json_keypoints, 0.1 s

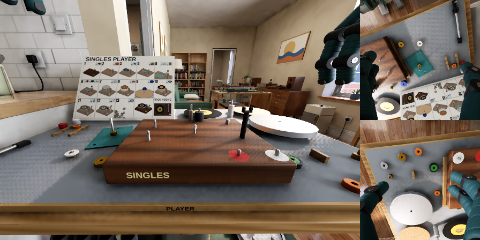R 371 -276 185, 0 1 -100, 5 100 1, 95, tips 0 -58 146, 12 53 147, -12 53 147. L 396 250 270, 0 0 -100, 39 92 0, 126, tips 0 75 145, 12 -74 147, -12 -74 147. Base. Head 0 19. Camera 192 0 177, 95 0 -32, 0 -100 0
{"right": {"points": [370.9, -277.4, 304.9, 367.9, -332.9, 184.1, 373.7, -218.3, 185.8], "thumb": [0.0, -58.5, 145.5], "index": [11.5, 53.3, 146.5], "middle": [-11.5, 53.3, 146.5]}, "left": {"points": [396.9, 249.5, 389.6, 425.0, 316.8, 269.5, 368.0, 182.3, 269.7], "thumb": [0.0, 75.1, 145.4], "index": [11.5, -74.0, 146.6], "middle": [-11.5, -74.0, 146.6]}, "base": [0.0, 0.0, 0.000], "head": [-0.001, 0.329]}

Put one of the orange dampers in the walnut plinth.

{"right": {"points": [358.9, -279.0, 257.8, 357.5, -325.0, 136.7, 359.8, -227.4, 139.0], "thumb": [0.0, -51.9, 145.5], "index": [11.5, 40.8, 146.5], "middle": [-11.5, 40.8, 146.5]}, "left": {"points": [397.1, 249.5, 389.7, 425.2, 316.9, 269.6, 368.2, 182.3, 269.7]}, "base": [-0.1, 0.3, 0.000]}
